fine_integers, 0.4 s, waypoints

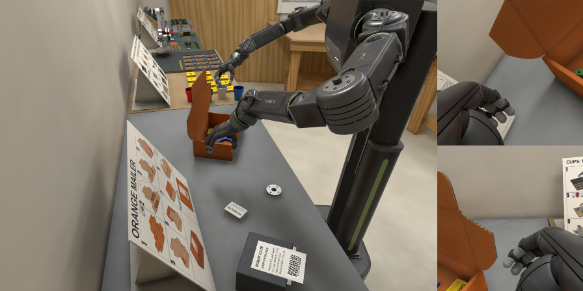R 495 -226 974, -3 71 -71, 100 4 0, 33, tips 12 17 105, 18 62 105, 3 62 105, -11 63 102, -24 65 92. L 476 223 929, 0 -1 -100, -99 15 0, 55, tips 12 -6 104, 18 -73 105, 3 -73 105, -11 -73 103, -23 -76 91. Base. Camera 428 978 1463, 7 -82 -57, -100 -8 -1
49549,-22621,97406,-17182,-17933,-7166,3319,1235,1665,10457,1767,6247,10515,330,6241,10524,-1068,6259,10177,-2353,6451,9153,47551,22275,92935,20450,-23821,106,5488,1243,-560,10445,1811,-7304,10534,318,-7312,10537,-1087,-7349,10262,-2346,-7583,9147,0,0,0

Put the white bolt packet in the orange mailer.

49550,-22641,97388,-17190,-17936,-7161,3334,1246,1648,10458,1762,6205,10512,333,6246,10521,-1065,6268,10176,-2353,6468,9152,44774,28542,92876,25396,-18452,17,5516,1245,-530,10442,1808,-7325,10533,320,-7319,10539,-1086,-7370,10262,-2339,-7581,9157,1,-4,-2
